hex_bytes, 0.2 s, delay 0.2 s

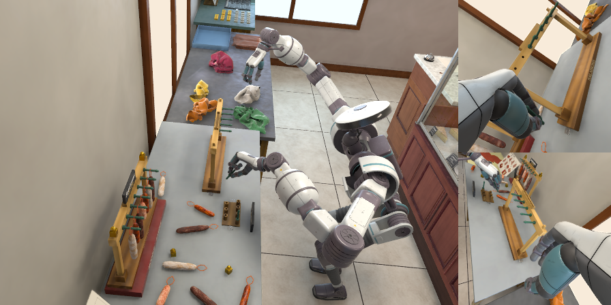R 215 987 1912, 0 100 0, -74 0 -68, 37, tips 22 29 153, 30 87 155, 6 86 154. L 107 1163 1301, -55 83 -1, 61 39 -69, 0, tips 21 -46 152, 25 -69 155, 9 -55 79. Base. Camera 1332, 5 62 78, 100 -8 0

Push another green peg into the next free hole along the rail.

800800800800800800B0B8008008008008008008008008008C565B7BD9676C97EAFFF800800800800800800800800800800800800
